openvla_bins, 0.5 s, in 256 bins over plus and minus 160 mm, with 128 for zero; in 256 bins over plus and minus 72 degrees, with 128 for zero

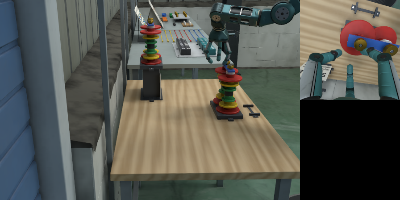R 324 -192 1685, 1 94 35, -31 33 -89, 53, tips 0 -32 152, 34 20 154, -28 16 153. Base. Camera 650, -1 -94 -35

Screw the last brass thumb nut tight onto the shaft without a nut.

155 122 141 128 128 128 80 128 128 128 126 127 127 128 128 128 128 128 128
